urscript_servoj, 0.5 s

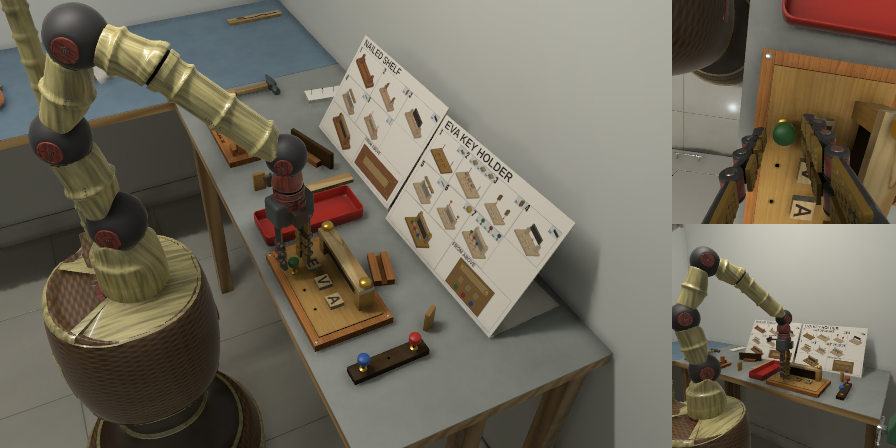R joints 29 -15 28 117 0 50 50, 364 -180 74, 0 0 -100, 98 20 0, 38. Torso joints 98. Base. Camera 44 -1112 1073, 30 67 -68, 91 -42 0
servoj([0.5003, -0.2679, 0.4912, 2.0369, 0.0053, 0.8775, 0.8677])
rq_move(182)
set_torso([0.098])
set_base([0.000, 0.000, 0.0000])

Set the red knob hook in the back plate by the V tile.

servoj([0.6892, -0.3657, 0.4668, 2.0722, 0.0187, 0.8239, 0.2485])
rq_move(171)
set_base([0.000, 0.000, -0.0001])
